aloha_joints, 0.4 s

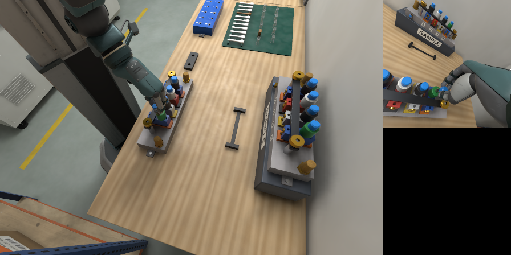R joints -2 65 139 -61 0, 387 28 131, 0 0 -100, 100 5 0, 10, tips 15 32 124, 22 57 125, 4 58 126. Torso joints 884. Base. Camera 679 -116 524, -37 34 -86, 73 68 -5
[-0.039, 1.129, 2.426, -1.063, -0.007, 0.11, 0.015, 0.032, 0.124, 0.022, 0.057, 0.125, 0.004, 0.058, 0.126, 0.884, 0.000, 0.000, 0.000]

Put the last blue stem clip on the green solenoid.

[-0.065, 1.153, 2.414, -1.077, -0.002, 0.00, 0.016, 0.042, 0.121, 0.021, 0.052, 0.123, 0.004, 0.053, 0.124, 0.884, 0.000, 0.000, 0.000]
